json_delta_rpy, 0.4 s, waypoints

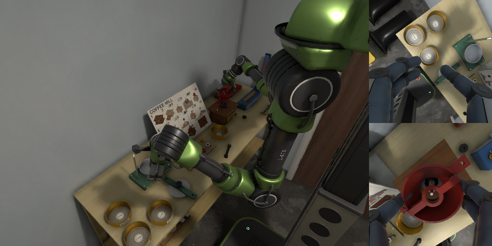R 615 -435 999, 20 -14 -97, -54 -84 1, 61, tips 0 -38 144, 12 42 147, -12 40 147. L 401 396 1157, 26 15 -95, 75 -65 10, 30, tips 0 24 146, 12 -23 147, -12 -23 147. Base. Camera -13 707 1765, 51 -59 -62, -76 -65 -1

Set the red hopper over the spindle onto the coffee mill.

{"right": {"position": {"x": 0.5, "y": -0.1, "z": -30.7}, "rotation": {"roll": -0.3, "pitch": 0.9, "yaw": -0.1}, "grip": 0.37, "thumb": {"thumb_x": 0.0, "thumb_y": 31.2, "thumb_z": -8.7}, "index": {"index_x": 0.0, "index_y": -29.9, "index_z": -6.0}, "middle": {"middle_x": 0.0, "middle_y": -28.9, "middle_z": -7.0}}, "left": {"position": {"x": -0.1, "y": 0.6, "z": -0.2}, "rotation": {"roll": -0.1, "pitch": 0.0, "yaw": 0.0}, "thumb": {"thumb_x": 0.0, "thumb_y": 0.3, "thumb_z": 0.4}, "index": {"index_x": 0.0, "index_y": 0.3, "index_z": -0.3}, "middle": {"middle_x": 0.0, "middle_y": -0.1, "middle_z": -0.1}}, "base": {"forward": -0.1, "left": -0.3, "turn_left": 0.0}}
